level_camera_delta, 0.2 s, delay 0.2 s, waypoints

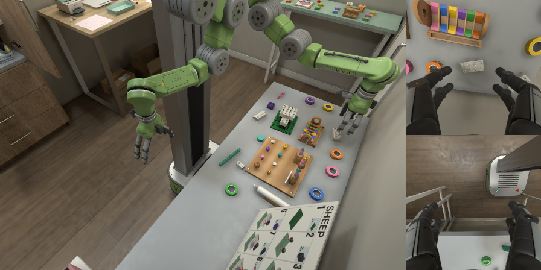R -181 684 530, 0 100 0, 58 0 81, 126, tips 18 -74 147, 18 74 147, -18 74 147, -18 -74 147. L 593 697 657, 0 100 1, 46 -1 89, 81, tips 19 48 146, 18 -48 146, -18 -48 147, -18 48 147. Base. Camera 786, 0 76 65, 100 0 0

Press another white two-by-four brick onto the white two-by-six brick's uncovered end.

R500500499500499500500 L512518495499482499499t500501501i500501500m500500500r500500500 B499500500
